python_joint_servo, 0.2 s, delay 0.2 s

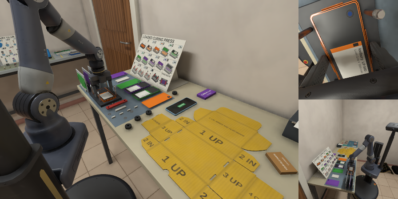R joints 30 24 109 0 47 -61, 357 -174 30, -1 0 -100, 51 -86 0, 82. Torso joints 456. Base. Camera -473 -384 445, 86 -5 -51, -10 -99 -7
arm.servo_j([0.527, 0.420, 1.905, -0.008, 0.821, -1.057])
arm.gripper.move(0.082)
torso.move(0.456)
base.move(0.000, 0.000, 0.000)

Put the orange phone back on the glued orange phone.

arm.servo_j([0.552, 0.336, 1.856, -0.007, 0.955, -1.040])
